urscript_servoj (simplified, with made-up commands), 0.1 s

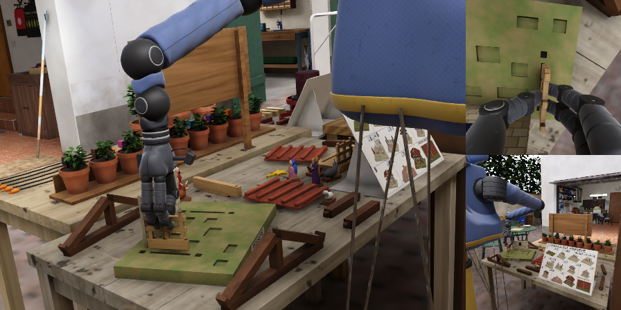R joints 82 -2 -108 97 -70 -9 73, 560 238 112, -2 5 -100, -42 90 6, 0, tips 0 -12 176, 15 10 177, -15 9 178. Torso joints 845. Base. Camera -316 941 554, 66 -71 -26, -75 -66 -9
servoj([1.4287, -0.0307, -1.8897, 1.6921, -1.2227, -0.1655, 1.2723])
rq_move(255)
set_thumb([0.000, -0.012, 0.176])
set_index([0.015, 0.010, 0.177])
set_middle([-0.015, 0.009, 0.178])
set_torso([0.845])
set_base([0.000, 0.000, 0.0000])

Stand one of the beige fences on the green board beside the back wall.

servoj([1.4265, -0.0324, -1.8882, 1.6841, -1.2266, -0.1569, 1.2761])
set_thumb([0.000, 0.005, 0.168])
set_index([0.015, -0.002, 0.172])
set_middle([-0.015, -0.004, 0.172])
set_base([0.000, 0.000, -0.0004])
